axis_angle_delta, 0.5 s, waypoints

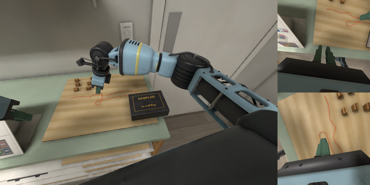R 561 60 997, 8 33 -94, 97 -24 0, 0. L 418 267 1089, 33 -8 -94, -22 -98 1, 14. Base. Head -18 47. Camera 154 -24 1379, 65 -21 -74, -30 -95 0

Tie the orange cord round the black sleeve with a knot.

right position: -0.1 0.0 0.0
left position: -0.1 0.0 0.0; rotation: 0.40 -0.91 0.12 0.1
base: -1.3 -7.2 -5.6
head: -0.2 0.0
